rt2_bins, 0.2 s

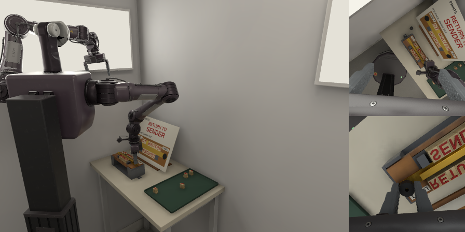R 335 -263 101, 0 0 -100, 96 26 0, 24. L 452 -43 612, 13 -9 -99, 9 -99 10, 110. Base. Camera -885 -577 738, 96 6 -28, 6 -100 -1

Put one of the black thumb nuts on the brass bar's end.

0 128 128 126 128 128 128 216 128 128 128 128 128 128 0 128 128 128
